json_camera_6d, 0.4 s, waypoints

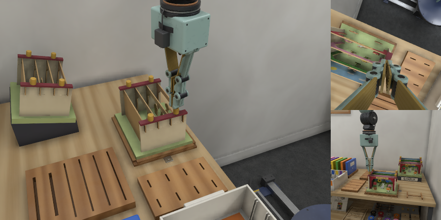R 30 -29 815, -1 81 59, 62 47 -63, 1. Base. Camera 639, 1 -81 -59
{"arm": {"position": [0.030, -0.029, 0.815], "rotation": [0.784, -0.360, 0.505, 0.620, 0.468, -0.629], "gripper": 0.001}, "base": [0.000, 0.000, 0.000]}

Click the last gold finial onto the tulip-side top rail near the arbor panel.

{"arm": {"position": [0.030, -0.026, 0.818], "rotation": [0.785, -0.361, 0.504, 0.620, 0.468, -0.630], "gripper": 0.000}, "base": [0.000, 0.000, 0.000]}
